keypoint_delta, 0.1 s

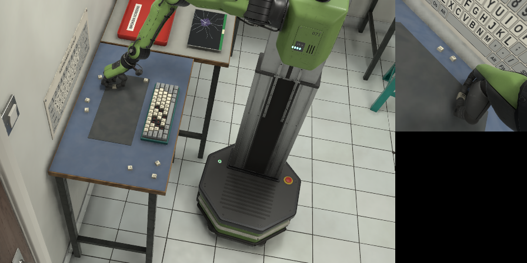R -194 1513 1378, 1 100 2, -99 1 -10, 5, tips 18 32 107, 18 60 108, 7 44 66, -10 41 58. Base. Camera 1517, 8 79 61, 99 -10 0

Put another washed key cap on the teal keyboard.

R496484490500499504510500503t500503498i501494497m500500498r500500499 B500500500
